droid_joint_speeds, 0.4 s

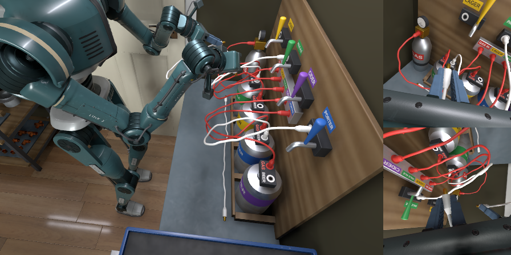R joints 37 -7 -11 108 33 -97 -51, 533 -7 440, 49 66 -57, -86 28 -42, 14. L joints 26 23 -30 134 -12 -102 -130, 485 209 405, 84 25 -49, 33 -94 9, 14. Torso joints 479. Base. Camera 454 -582 839, -5 63 -78, 99 10 2

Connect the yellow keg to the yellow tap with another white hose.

[0.22, -0.14, -0.08, -0.85, -0.19, 0.54, 0.50, 1.00, 0.40, 0.06, 0.35, -0.56, 0.81, 0.37, -0.30, 1.00, 0.000, 0.000, 0.000, 0.000]
